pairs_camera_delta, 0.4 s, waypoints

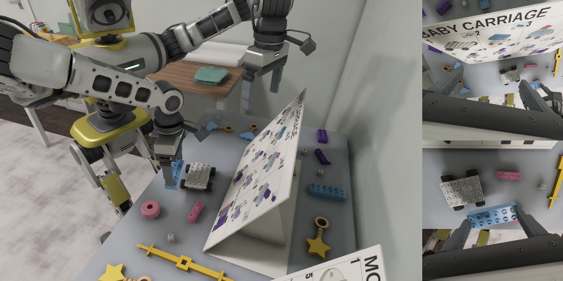R -98 73 668, 0 79 61, -12 60 -79, 89. L 125 -112 626, 0 79 61, -68 45 -59, 110. Base. Camera 574, 0 -80 -61

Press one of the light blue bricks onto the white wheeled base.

R: position x=+0 y=-1 z=+0 rotation rx=+0.0 ry=-0.1 rz=-0.1 grip=-10 | L: position x=-1 y=-1 z=+0 rotation rx=-0.1 ry=+0.0 rz=-0.1 | base forward=+29 left=+0 turn_left=-1.7
